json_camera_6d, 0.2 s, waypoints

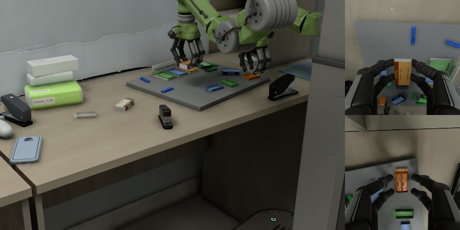R 308 -176 1879, -1 92 38, 61 31 -73, 38, tips 18 -27 147, 18 27 147, -18 27 147, -18 -27 147. L 54 -184 1742, 4 90 44, -74 -27 62, 32, tips 18 24 146, 18 -24 146, -18 -24 146, -18 24 146. Base. Camera 625, 1 -92 -39
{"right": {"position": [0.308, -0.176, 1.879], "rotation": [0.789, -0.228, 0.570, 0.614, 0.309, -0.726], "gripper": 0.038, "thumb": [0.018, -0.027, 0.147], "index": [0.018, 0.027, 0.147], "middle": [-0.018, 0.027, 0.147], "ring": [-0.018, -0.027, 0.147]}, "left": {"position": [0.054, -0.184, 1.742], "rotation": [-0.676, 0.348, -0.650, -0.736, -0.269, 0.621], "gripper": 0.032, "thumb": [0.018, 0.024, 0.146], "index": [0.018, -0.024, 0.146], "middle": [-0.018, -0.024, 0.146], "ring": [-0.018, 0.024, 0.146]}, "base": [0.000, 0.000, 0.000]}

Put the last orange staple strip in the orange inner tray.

{"right": {"position": [0.309, -0.174, 1.881], "rotation": [0.792, -0.238, 0.562, 0.610, 0.313, -0.728], "gripper": 0.038, "thumb": [0.018, -0.027, 0.147], "index": [0.018, 0.027, 0.147], "middle": [-0.018, 0.026, 0.147], "ring": [-0.018, -0.027, 0.147]}, "left": {"position": [0.054, -0.183, 1.742], "rotation": [-0.677, 0.339, -0.653, -0.735, -0.270, 0.622], "gripper": 0.017, "thumb": [0.018, 0.017, 0.144], "index": [0.018, -0.012, 0.142], "middle": [-0.018, -0.011, 0.141], "ring": [-0.018, 0.011, 0.143]}, "base": [0.000, 0.000, 0.000]}
